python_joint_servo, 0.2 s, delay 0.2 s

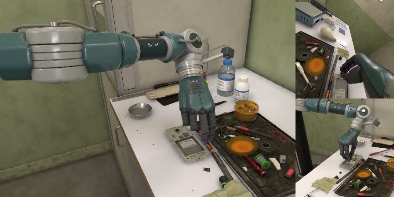R joints 90 25 -106 47 65 -103 130, 666 -333 65, 2 -14 -99, -31 -94 12, 0, tips 15 41 124, 24 55 126, 6 53 125, -10 41 62, -21 40 56. Torso joints 579. Camera 398 -757 447, 26 83 -49, 94 -33 -8
arm.servo_j([1.565, 0.444, -1.857, 0.827, 1.132, -1.805, 2.260])
arm.gripper.move(0.000)
arm.move_thumb(0.015, 0.041, 0.124)
arm.move_index(0.024, 0.055, 0.126)
arm.move_middle(0.006, 0.053, 0.125)
arm.move_ring(-0.010, 0.041, 0.062)
arm.move_little(-0.021, 0.040, 0.056)
torso.move(0.579)

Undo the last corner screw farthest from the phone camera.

arm.servo_j([1.568, 0.453, -1.859, 0.849, 1.126, -1.796, 2.251])
arm.move_thumb(0.015, 0.045, 0.123)
arm.move_index(0.023, 0.051, 0.124)
arm.move_middle(0.006, 0.054, 0.125)
